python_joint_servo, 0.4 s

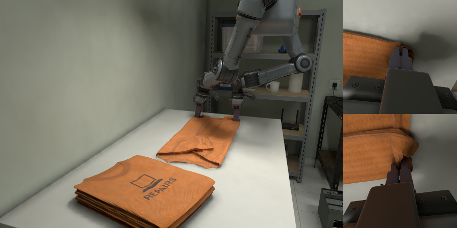R joints -30 7 -35 108 50 -74 -24, 179 -125 24, 0 -1 -100, 15 -99 1, 7. L joints 18 -5 -57 65 -7 -73 73, 404 -89 24, 20 2 -98, 15 -99 1, 4. Torso joints 597. Base. Camera -188 1382 459, 45 -86 -26, -89 -46 1
right.servo_j([-0.532, 0.125, -0.618, 1.892, 0.881, -1.287, -0.415])
right.gripper.move(0.007)
left.servo_j([0.316, -0.085, -1.002, 1.138, -0.130, -1.283, 1.277])
left.gripper.move(0.004)
torso.move(0.597)
base.move(0.000, 0.000, 0.000)

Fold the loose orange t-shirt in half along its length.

right.servo_j([-0.340, 0.277, -0.941, 1.901, 1.184, -1.414, -0.364])
left.servo_j([0.266, -0.023, -0.947, 1.288, -0.162, -1.333, 1.258])
left.gripper.move(0.006)
